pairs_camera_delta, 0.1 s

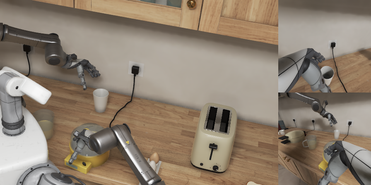R -258 225 1654, -64 60 48, 11 -55 83, 104, tips 9 -10 133, 25 112 135, 7 113 135, -10 112 132. L -225 -57 1979, 48 82 32, -33 51 -79, 104, tips 9 10 133, 25 -112 135, 7 -112 135, -11 -113 131. Camera 2172, 8 -83 -55

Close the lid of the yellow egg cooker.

R: position x=-1 y=-12 z=-17 rotation rx=-0.1 ry=+0.0 rz=+0.0 thumb thumb_x=+0 thumb_y=+0 thumb_z=+0 index index_x=+0 index_y=+0 index_z=+0 ring ring_x=-3 ring_y=+4 ring_z=-1 | L: position x=+0 y=+0 z=+1 thumb thumb_x=+0 thumb_y=+0 thumb_z=+0 index index_x=+0 index_y=+0 index_z=+0 middle middle_x=+0 middle_y=+0 middle_z=+0 ring ring_x=+0 ring_y=+0 ring_z=+0
